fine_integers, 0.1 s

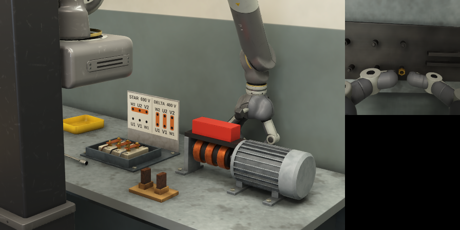R 703 -54 35, 5 3 -100, 0 100 3, 12, tips 0 -19 158, 30 122 159, 0 17 160, -30 122 160. Base. Camera -714 -910 573, 74 62 -26, 64 -77 1
70281,-5369,3503,-6,30939,523,1243,0,-1900,15799,3034,12205,15939,0,1673,16041,-3034,12163,15974,0,0,0

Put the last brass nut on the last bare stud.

70370,-5401,2825,-11,30910,508,1215,0,-1911,15802,3034,12493,15691,0,1686,16062,-3034,12523,15622,0,0,-2
